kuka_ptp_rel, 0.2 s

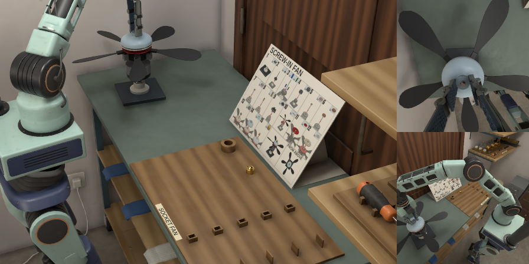R joints -34 45 15 65 -11 72 47, 488 413 263, 0 0 -100, 3 -100 0, 29. Torso joints 434. Base. Camera -299 -1432 1122, 41 73 -54, 87 -49 -1

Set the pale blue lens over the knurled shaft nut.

PTP_REL {A1 -0.01, A2 0.20, A3 -0.05, A4 0.25, A5 -0.03, A6 -0.45, A7 0.03}
GRIP(0.0)
